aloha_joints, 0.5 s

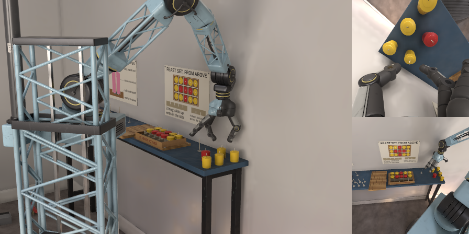R joints 95 43 51 117 -46 38 -103, 423 -463 94, 12 2 -99, 4 100 2, 46, tips 0 -36 176, 30 125 157, 0 34 178, -30 125 157. Torso joints 495. Camera -1497 -778 609, 94 26 -22, 26 -97 0
[1.651, 0.754, 0.890, 2.048, -0.799, 0.663, -1.797, 0.30, 0.000, -0.036, 0.176, 0.030, 0.125, 0.157, 0.000, 0.034, 0.178, -0.030, 0.125, 0.157, 0.495]

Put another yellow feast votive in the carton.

[1.626, 0.769, 0.854, 2.055, -0.828, 0.632, -1.774, 0.31, 0.000, -0.036, 0.176, 0.030, 0.125, 0.157, 0.000, 0.034, 0.178, -0.030, 0.125, 0.157, 0.495]
